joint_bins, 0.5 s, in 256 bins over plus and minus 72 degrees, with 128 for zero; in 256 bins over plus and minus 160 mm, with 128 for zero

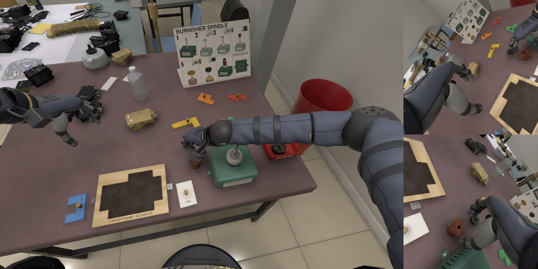R joints 73 22 -106 95 44 -41 46, 495 38 103, 0 -1 -100, 65 76 -1, 56, tips 15 11 124, 23 82 125, 6 82 125, -10 40 66, -21 39 60. L joints 101 92 -99 133 74 -58 29, 420 319 322, 0 -1 -100, -95 30 0, 64, tips 15 -7 125, 24 -86 126, 6 -86 125, -10 -40 66, -22 -39 60. Torso joints 794. Base. Head 2 53. Camera 124 2 712, 60 2 -80, 3 -100 0

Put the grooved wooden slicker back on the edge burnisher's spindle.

123 126 127 122 126 133 126 148 128 128 128 128 128 128 128 128 128 128 128 128 128 128 128 128 128 128 128 128 128 128 171 128 128 128 128 128 128 128 128 128 128 128 128 128 128 128 128 128 128 128 128 128
